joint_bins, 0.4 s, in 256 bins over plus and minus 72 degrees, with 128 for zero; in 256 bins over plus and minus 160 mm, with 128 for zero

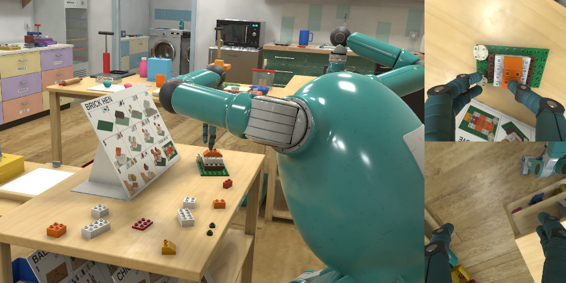R joints 129 145 -73 130 117 -107 -72, 247 -461 944, 0 1 -100, 0 100 1, 126, tips 0 -75 146, 12 74 147, -12 74 147. L joints 121 24 -71 76 -94 90 -146, 524 -108 807, 7 -6 -100, -71 69 -9, 39, tips 0 28 146, 12 -28 147, -12 -28 147. Torso joints 315. Base. Camera -402 1117 1251, 58 -77 -28, -79 -61 5

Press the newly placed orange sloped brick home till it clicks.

128 129 128 129 128 128 128 255 128 128 128 128 128 128 128 128 128 131 129 130 128 131 131 128 89 128 128 128 128 128 128 128 128 128 128 128 128 128
